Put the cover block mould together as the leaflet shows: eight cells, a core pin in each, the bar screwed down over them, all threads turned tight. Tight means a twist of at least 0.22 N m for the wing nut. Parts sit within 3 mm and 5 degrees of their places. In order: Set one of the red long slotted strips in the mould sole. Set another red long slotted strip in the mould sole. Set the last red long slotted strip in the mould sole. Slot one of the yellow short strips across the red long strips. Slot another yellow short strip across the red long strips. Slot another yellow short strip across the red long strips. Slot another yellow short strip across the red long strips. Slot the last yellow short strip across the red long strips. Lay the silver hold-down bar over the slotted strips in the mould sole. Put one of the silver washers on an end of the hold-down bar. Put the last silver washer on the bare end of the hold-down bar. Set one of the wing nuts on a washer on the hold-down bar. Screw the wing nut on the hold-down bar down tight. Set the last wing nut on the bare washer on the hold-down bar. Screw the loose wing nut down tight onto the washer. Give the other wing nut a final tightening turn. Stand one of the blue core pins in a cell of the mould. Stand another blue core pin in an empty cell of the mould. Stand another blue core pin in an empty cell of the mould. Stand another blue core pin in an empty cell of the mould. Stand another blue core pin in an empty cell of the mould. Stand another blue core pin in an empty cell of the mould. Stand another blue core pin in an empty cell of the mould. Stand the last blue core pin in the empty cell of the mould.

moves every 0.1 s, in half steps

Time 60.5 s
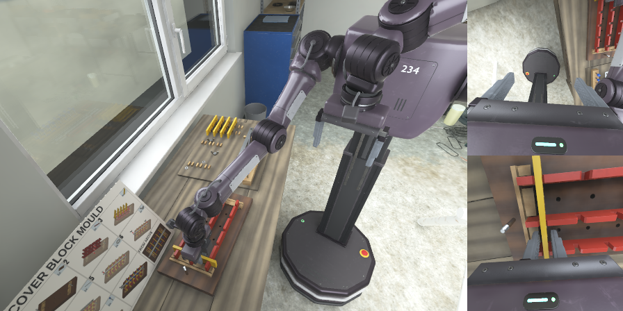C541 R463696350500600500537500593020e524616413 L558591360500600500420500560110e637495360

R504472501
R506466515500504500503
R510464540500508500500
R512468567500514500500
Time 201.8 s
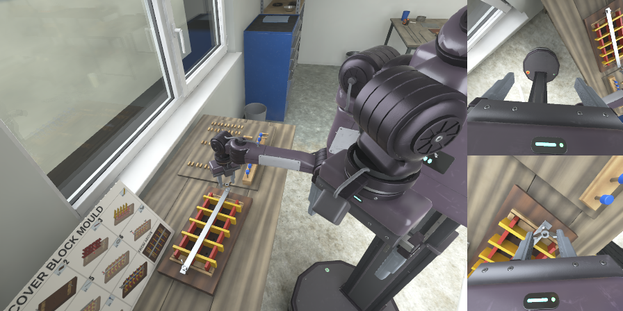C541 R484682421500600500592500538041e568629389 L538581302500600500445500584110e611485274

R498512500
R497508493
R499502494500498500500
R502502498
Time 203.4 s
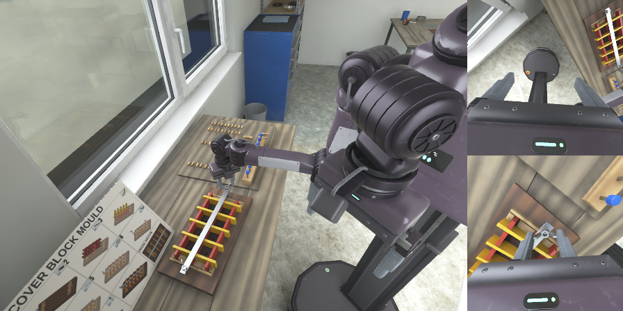C541 R483685420500600500592500539041e568629387 L537581301500600500445500584110e611485274

R502506500
R502504500
hold
hold
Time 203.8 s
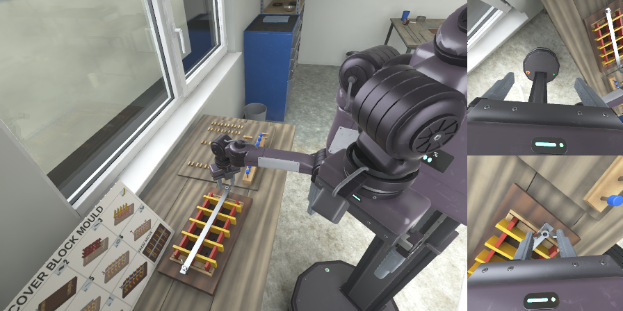C541 R483686420500600499592500539041e567629387 L538581301500600500445500584110e611485274

hold
R502504500502546502500
R502504500500590500500
R502504500500604500500
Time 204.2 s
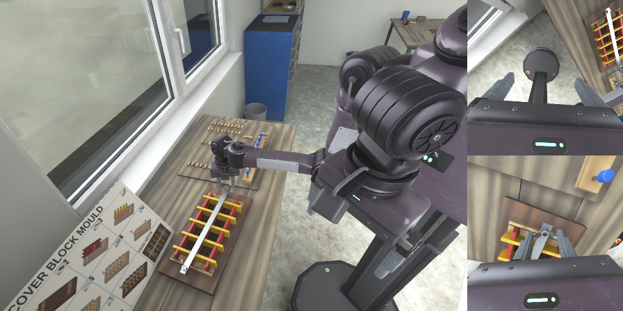C541 R483686420500600500600500497041e566628388 L538581301500600500445500584110e611485274

R502504500500606500500
R502504500500608500500
R502504498500608500500
R502504498500608500500
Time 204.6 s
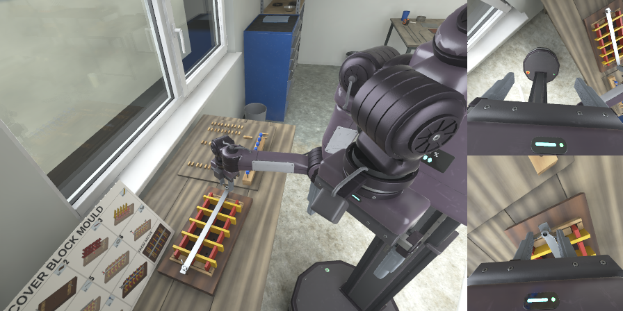C541 R483686420500600500567500425041e563628389 L537581301500600500445500584110e611485274

R502504498500608500500
R502504498500608500500
R502504498500606502500e475496490
R502504498500606502500e487498490
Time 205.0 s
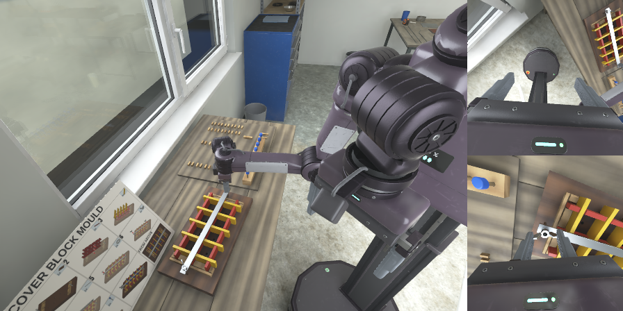C541 R483686420499600500493500400041e558627389 L537581301500600500445500584110e611485274

R502504498498600500500e495498491
R502504498498564500500
R502504498500524500500
hold
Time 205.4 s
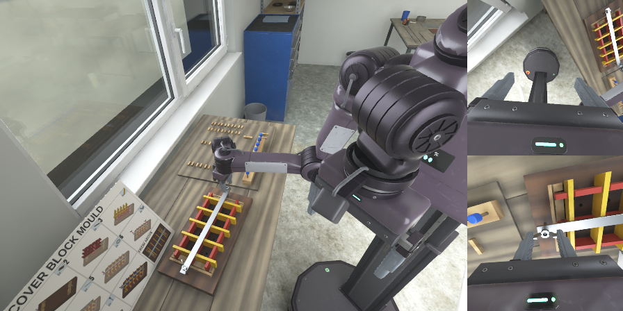C541 R483686420500600500455500410041e557627389 L538581301500600500445500584110e611485274

hold
R502504498500500500511
hold
hold
hold
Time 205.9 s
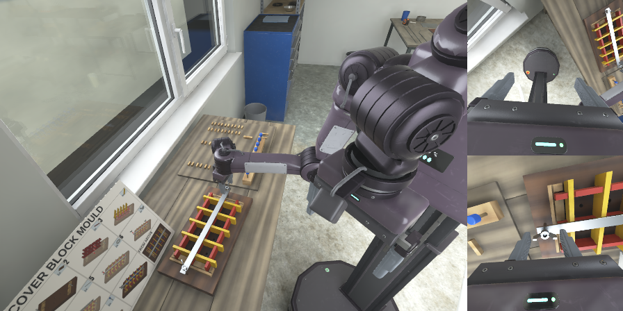C541 R483687420500600500455500410052e557627388 L537581301500600500445500584110e611485274

R502496500500492502500
R504494501500454502500
R504496499500412500500
R504498499500394500500
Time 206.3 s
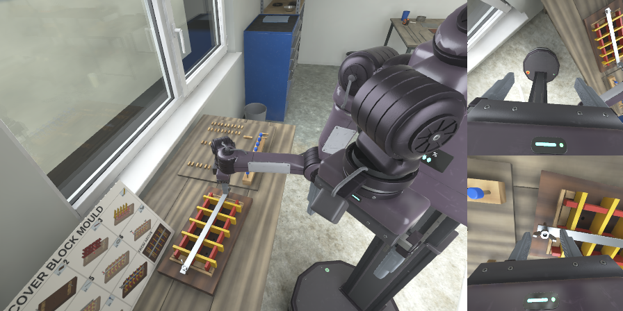C541 R483687420500600500499500400052e560627389 L538581301500600500445500584110e611485274

R502498500500392502500
R502498500500392502500
R502498498502392500500
R502498498502392500500
